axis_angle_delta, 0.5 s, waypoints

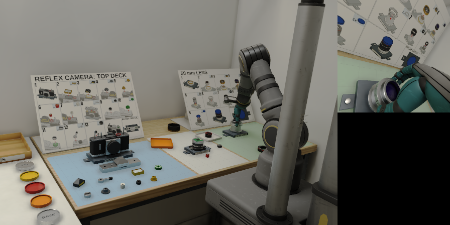R 517 -277 58, 0 0 -100, 75 -67 0, 53, tips 13 7 104, 18 72 105, 3 72 105. Base. Camera -488 790 499, 80 -54 -28, -55 -84 6

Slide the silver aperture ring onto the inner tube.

position: 0.0 0.0 -1.4; gripper: 3.8; thumb: 0.1 1.7 -0.2; index: 0.0 -1.2 -0.1; middle: 0.0 -0.6 -0.1
